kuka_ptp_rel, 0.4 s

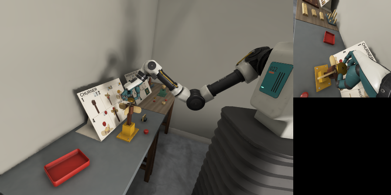R joints 37 9 88 28 -92 -26, 591 -233 233, 0 0 -100, 85 52 1, 23, tips 17 20 106, 17 73 107, 6 44 65, -10 41 57, -22 41 52. Torso joints 443. Base. Camera 474 477 563, 3 -92 -38, -99 -8 11

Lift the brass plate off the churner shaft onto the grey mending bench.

PTP_REL {A1 0.35, A2 -0.19, A3 0.35, A4 -0.50, A5 -0.56, A6 0.33}
GRIP(8.5)
SET_middle({middle_x 0.0, middle_y 1.0, middle_z -0.8})
SET_ring({ring_x -0.4, ring_y 1.0, ring_z -1.1})
SET_little({little_x -0.3, little_y 0.8, little_z -0.9})
